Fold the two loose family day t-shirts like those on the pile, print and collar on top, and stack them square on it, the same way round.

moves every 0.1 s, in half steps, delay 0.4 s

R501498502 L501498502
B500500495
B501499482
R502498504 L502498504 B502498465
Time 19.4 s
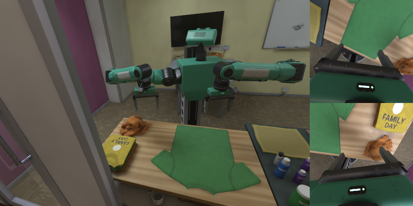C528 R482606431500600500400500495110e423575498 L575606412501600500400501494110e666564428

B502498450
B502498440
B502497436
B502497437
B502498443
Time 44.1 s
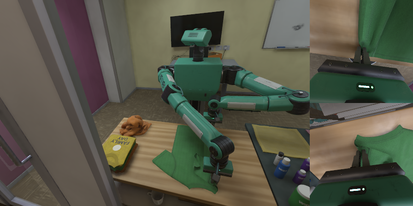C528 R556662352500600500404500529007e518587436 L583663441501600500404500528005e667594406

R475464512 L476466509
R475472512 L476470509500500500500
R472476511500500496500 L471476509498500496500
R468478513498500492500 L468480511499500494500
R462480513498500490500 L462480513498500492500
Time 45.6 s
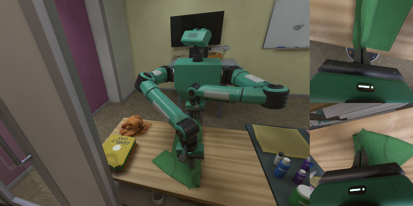C528 R530644361515599495405515528004e479569444 L556645449512599496405512529005e627581401

R455502517496500486500 L457502516497500493500
R455504517496500486500 L455506517496500491500
R454506515496500486500 L452508516498500490500
R454508515496500486500e456520528 L454508515498500492500
R455512517495500485500e457520527 L455512517497500493500
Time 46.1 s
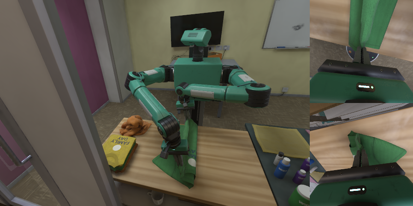C528 R517644365524597492407526528004e464570451 L544644453519598494406520528005e609580404

R457512516495500485500e456530529 L457514516497500493500
R457514516496500486500e460536528 L457514516497500493500
R458514513496500486500e465534525 L459514515498500492500
R462514513496500486500e468534526 L462516513498500492500
R464516513497500488500e476528520 L464518513497502493500
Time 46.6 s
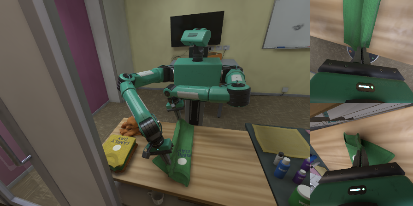C528 R504647369537592488412539526004e450576460 L531647457528596492408529528005e592581410

R466518512497500488500e480528518 L466518512496502491500
R468520511498500490500e482532517 L468520513498500490500
R470524512498500490500 L470524512498500490500
R472526511496500491500 L471526509496500491500
R476526509496500491500 L476526509497500493500
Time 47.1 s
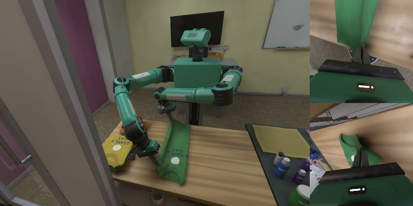C528 R492653372549586485418551525004e442583467 L518653461537592489412538527005e578584418

R486514507 L486516507498500496500
R497502504499502498500
hold
R504498500500500500500
R503498501
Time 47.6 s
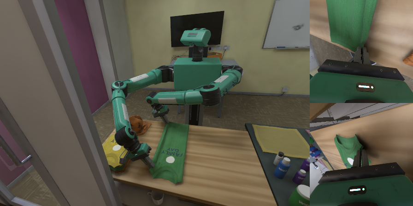C528 R485659374555582483421557523004e437590472 L512659463543589487415545526005e568588426

hold
hold
R504496500
R506496499 L504498500
hold
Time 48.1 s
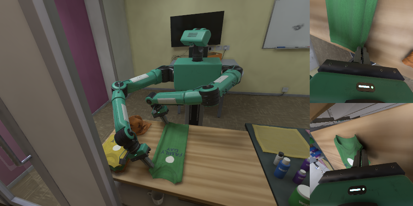C528 R485659374555582483422558524004e437590472 L512659463543589487415545526005e568588426

hold
L503498501499500498500
hold
R501498502 L501500502
R498500501 L497502504
R495502503 L495504504
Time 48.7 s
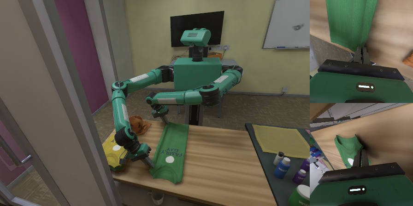C528 R486659374555582483422558524004e437590472 L512659462543589487415545526005e568588426

R495502503 L495504504e495524504
R495498503502498499510 L497502504500498500505e497536504
R499496503502498499506 L499500503e500526500
R501494502500500500507 L499496503500500500510e499518503
R497494504 L497492504e497518504
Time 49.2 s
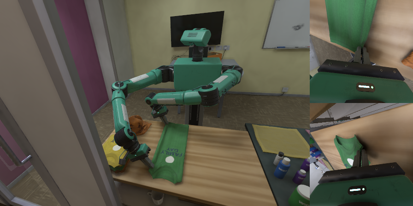C528 R485659374555582483422558524004e437591472 L511660463544589487415546526005e567590426

R493484503499500503500 L495486503500500504500e498500501
R485484509502500508500 L487482506503500512500e499478498
R476472509502500510504 L479472508506500517504e506460493
R474468510503500512500 L480470509505500520500
R476470509505504511503 L485470505505496520503
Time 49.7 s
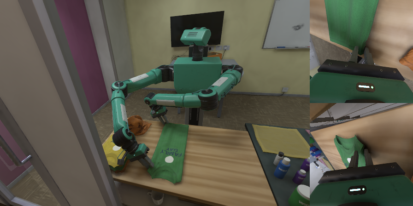C528 R483658374555582484422558523020e437590472 L510659463544589487415546525020e567595427

R484468508510514506500 L501468497504484518500
R492472511514522502500 L517472490504474518503
R495472513513526500500 L530472479502470519500
R498472519513526500505 L540472472501470517500
R500472520514526502500e497468512 L549472468503470516500
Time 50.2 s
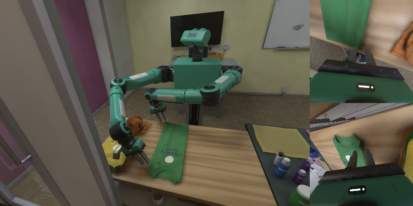C528 R476651376547587485418550528027e435583475 L505652465529595492408530525027e571587423

R502474523514526502500 L555474463503470516505
R503474525514526502500 L559474457504472518500
R503476525513526500505 L560474454503472516500
R506478526513526500500 L557478453503470516500
R507482530514526502503 L555480452503470516505
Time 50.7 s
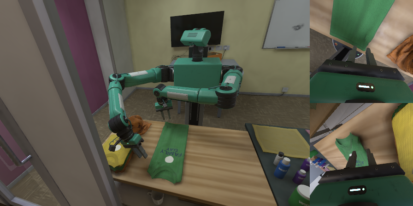C528 R475644381543589486429543556032e433575478 L516644456512599501401512495035e591586410

R507482530514526502500 L550482452503470516500
R507486530513526500500 L542486454503470516500
R507490530513526500500 L531492459501472517500
R509494529514526502500 L521494461502470514500
R512498530513528500500e502476508 L512498464506468508500
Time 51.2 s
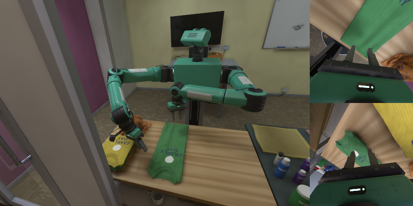C528 R476639388538591487443534575040e431569483 L530639444496600505405498470040e619586401

R515502531512532501503e500480509 L506504462508468503503
R518506534512532501500e500484509 L504508461508468503500
R521510534513532500500 L503510459508466503500
R525512535513532500500 L502512457508466503500
R529516537512532501500e497502504 L501516455508468503500
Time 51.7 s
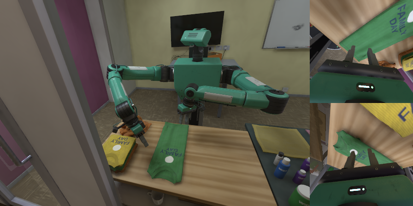C528 R478638395535593489466524591040e430563488 L536638433483598506418489444040e634589400

R531518538512532501500e494510505 L498520454507468501500
R531522538512532501500e496512500 L496524453507466501500
R532526540512532501500e496514500 L495526452508466503500
R535528541512532501500e498514496 L494530450508468503500
R538532542513532500500e504508489 L489532450508468503500
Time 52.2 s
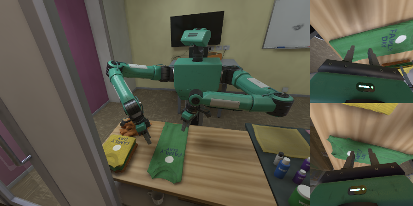C528 R484642405531595489495513599043e429561491 L536642421479597508440493420043e640593400

R533528537512526501500e502510490 L491528458507472501500
R518514520505514502500 L496514478503484501500
L500502496
hold
hold
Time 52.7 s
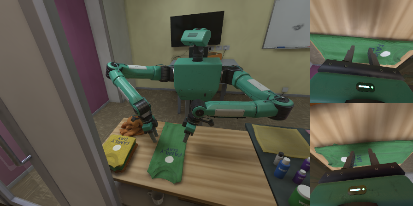C528 R493650415527596492525501597043e429564491 L533650407475596508467500405043e641599401

R504512500 L497516504
R507528501 L493532503
R507536501502500499500 L493538503501502502500
R507532501 L493534503
R507518501 L497522504
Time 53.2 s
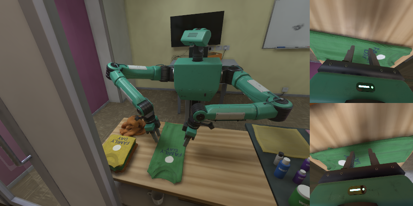C528 R494652417526596492529500596043e429564490 L533651405474596507472500404043e640600401

R503504501
R501498502498500501497
R501498502500500500496 L501496502
R503498501500500500510
R503498501500500500503
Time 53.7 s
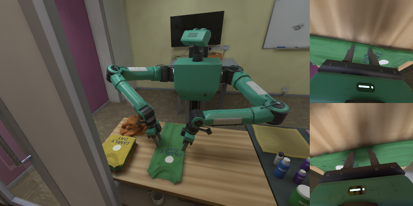C528 R496659416527596493529499596043e429568487 L531660406474596508471500404043e639604401

hold
hold
hold
L501500502
R503502501 L501502502
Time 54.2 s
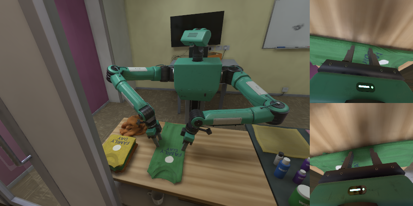C528 R496659416527596493529499596042e429568487 L531660406474596508471500404043e639604401

R503504501 L501504502
R503504501 L501506502500500500497
R504504500 L501506502500500500509
R504506500 L499504503
R503506501 L498504501
R503504501 L500506500
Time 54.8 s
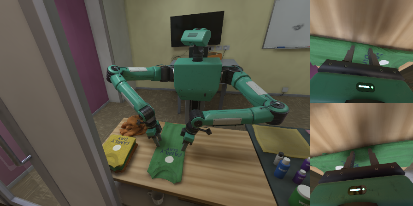C528 R496660416527596493529499596042e429568487 L531661406474596508471500404043e639605402

R503504501 L501506502
R503504501 L501504502
R503504501500500500494 L501504502500500500495
hold
L501506502
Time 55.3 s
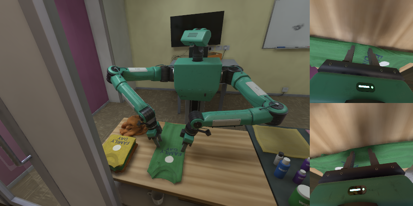C528 R496662416527596492529500596042e430569486 L530662406474596508471500404041e638605402

R504504503 L501506502500500500497
L501504502
hold
R502504504500500500494 L501506502500500500496
hold
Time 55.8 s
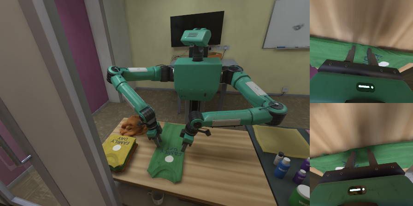C528 R497662416527596492529500596036e430569486 L530662406473596508471500404034e638606402

hold
hold
R503506501502500499494 L503504501500500500494
hold
R501504502 L501506502
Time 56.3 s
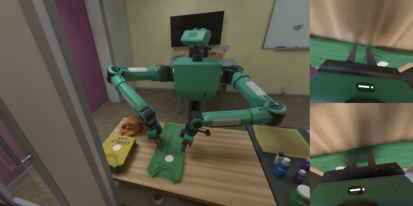C528 R497662416527596492529500596031e430569486 L530663406473596508471500404031e638606402

hold
R502504504500500500494 L503506501500500500494
hold
hold
R501506502 L502504504502500499497
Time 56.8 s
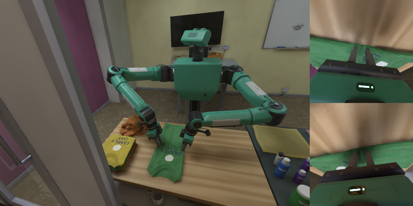C528 R497662416527596492529500596019e430569486 L530663406473596508471499404019e638606402

R501506502501500502494 L502506504502500499493
L501506502500500500500
R502504504
hold
R502506504502500499493 L503506501500500500493
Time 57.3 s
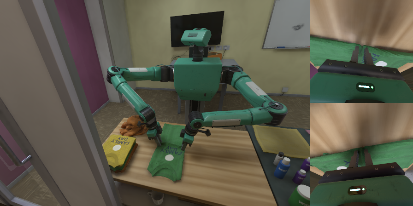C528 R497662416527596492529500596014e430569486 L530663406473596508471500404013e638606402

R502506504502500499493 L503506501500500500493
R501504502
hold
hold
R501506502 L501506502
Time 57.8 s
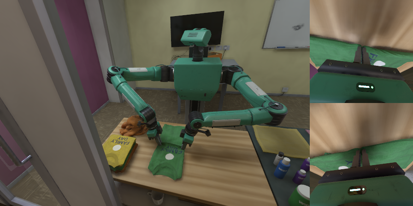C528 R497662416527596492529500596007e430569486 L530663406473596508471500404003e638606402

hold
hold
hold
hold
R501504502
hold
hold
hold
R501506502
hold
hold
R501504502
hold
hold
R501506502
hold
hold
R501504502
hold
hold
R501506502
hold
hold
R501504502
hold
hold
R501506502
hold
hold
R501504502
hold
hold
R501506502
hold
hold
R501504502
hold
hold
R501506502
hold
hold
R501504502
L501508502
hold
R501506502 L501506502
hold
hold
hold
R501504502
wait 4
R501502502 L503502501
R501490502 L503490501
R501474502 L500476500
R500464500 L500464500500500500495
R500460500 L503460501
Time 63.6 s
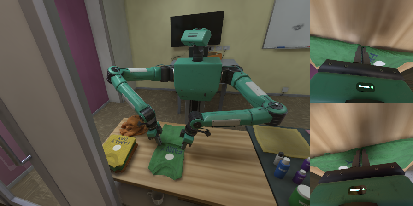C528 R497662416527596492529500596007e430569486 L530663406473596508471500404003e638606402

R502462499 L504460500
R502462499 L502462499
R500464500 L502462499
R500464500 L502462499
R500462500e505480502 L502464499
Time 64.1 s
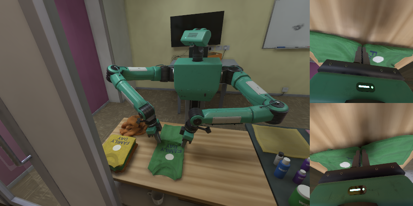C528 R496654416527596492529500596007e429566488 L530655406474596508471500404002e638601401

R502462499e505480502 L502462499
R502462499499502503500 L502462499
R500466500 L502466499
R500478500500500500500 L503478501
hold
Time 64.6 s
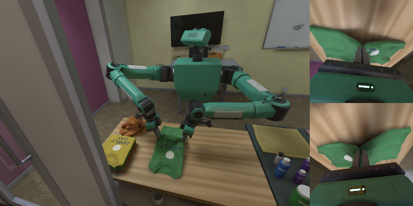C528 R496644415527596492529500596007e429561491 L530645405474596508471500404002e638596401

hold
L501500502500498500500
hold
L501498502500500500500
L503498501
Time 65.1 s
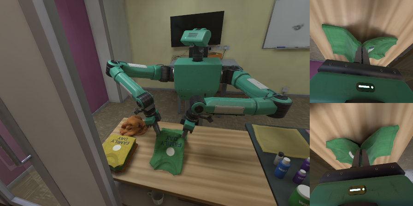C528 R496639415526596492529500596007e429560492 L530640405474596508471500404002e638594400

hold
hold
R504500503
hold
hold
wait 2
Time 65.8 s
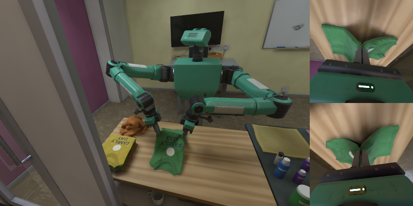C528 R496639415526596492529500596007e429560492 L530640405474596508471500404002e637594400

R501478502496500502500 L503478501498500501500
R500456500495500503500 L503456501495500503500
R502448499495500503500 L501448502494500501500
R503452501495500503500 L503452501494500501500
R502452499494500501500 L502454499495500503500
R501452497494500501500e502480510 L501454497495500503500
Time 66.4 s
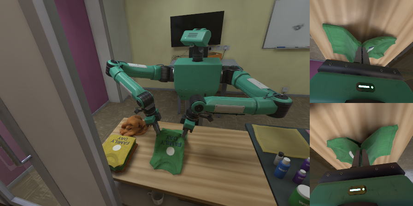C528 R496635415526596490529502596007e429558493 L530635405473596506471498404002e638592400

R501454497495500503500 L501454497495500503500
R501456497495500503500 L501456497495500503500
R500458496495500503500 L501458497494500501500
R500460496494500501500 L500458496494500501500
R500460496492498502500 L500458496493500503500
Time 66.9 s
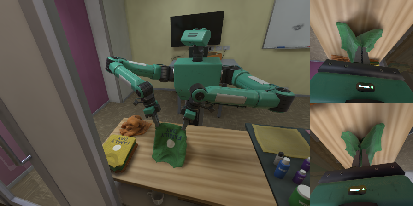C528 R496622414524596485529508595007e429553497 L529623404472596501472493404002e637585400

R500460496493498503500 L500462496493500503500
R501462493493500503500 L499462494492500502500
R499464489490500502500e506484504 L499462489490500502500
R497464484490500502500 L498464486488500503500
R497464479490500502500 L496464482489500505500
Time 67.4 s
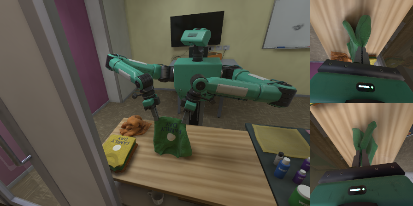C528 R495611413522595479528514595007e429550499 L529612402470595495472486405002e637578401

R495464476488500503500 L493466477491500504500
R493466472488500503500 L493468472490500502500
R493468470490500502500 L492468469488500503500
R491470467491500504500 L491468467488500503500
R492470464489500505500 L492470464488500503500
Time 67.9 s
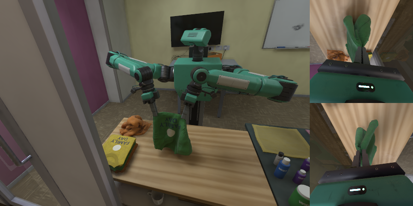C528 R494602407520593470528524593007e431547501 L528603397467594487472477407002e636573401

R492470460488500503500 L493470461488500503500
R490472460488500503500e512492483 L492472460489500505500
R489476463490500502500e513490485 L491474462491500504500
R496484478e509496487 L493484477
R501492493
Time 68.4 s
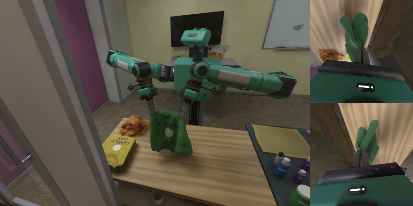C528 R491594398517591462527533590006e433545498 L525595387465591478473467410002e634569402

R503496501498502501500 L501498502498500501500
hold
hold
hold
R501498502
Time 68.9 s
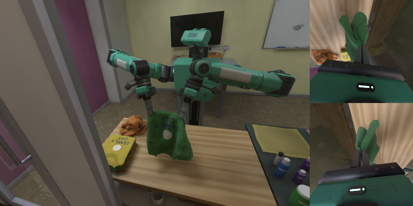C528 R489591392516589458527537589006e434543496 L523591382463589474473463411002e633568402

L504498503
hold
hold
hold
hold
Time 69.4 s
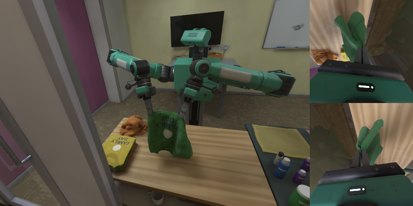C528 R489591392516589457527538589006e434543496 L523591382463589474473463411002e633568402

hold
hold
hold
hold
hold
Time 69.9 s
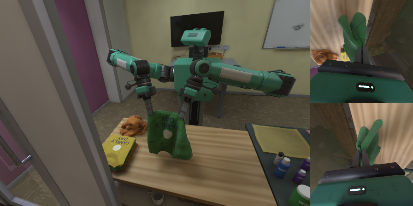C528 R489591392516589457527538589006e434543496 L523591382463589474473463411002e633568402

hold
hold
hold
hold
hold
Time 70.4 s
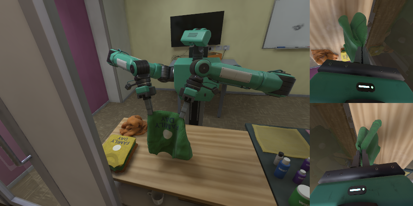C528 R489591392516589457527538589006e434543496 L523591382463589474473463411002e633568402

hold
hold
hold
hold
hold
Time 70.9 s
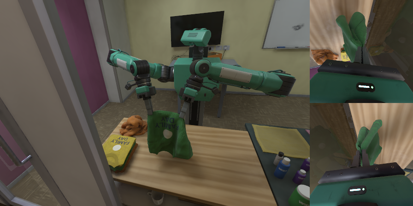C528 R489591392516589457527538589006e434543496 L523591382463589474473463411002e633568402

hold
hold
hold
hold
B500498500
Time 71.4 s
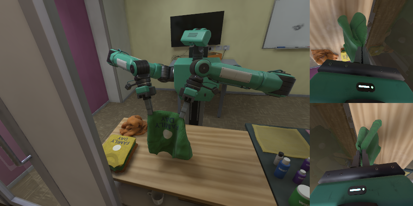C528 R489591392516589457527538589006e434543496 L523591382463589474473463411002e633568402

B500490500
B500478500
B500466500
B499456499
B499448499
B500441499
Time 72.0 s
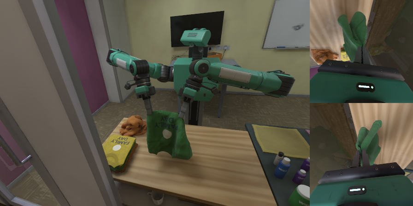C528 R486590393515589457527538589006e430543498 L520591383463589474474463411002e629568404

B500437500
B500436500
B499437499
B499440499
B499445499
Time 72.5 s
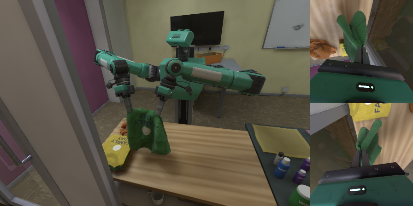C528 R457591402515589457527538589006e402543506 L490591392463589474473463411002e600568412

B500453499
B500463500
B500474500
B500485500
hold
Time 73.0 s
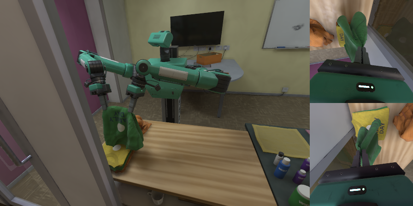C528 R426591412516589457528538588006e372543516 L459591402463589474473463411002e570568421

hold
hold
hold
hold
hold
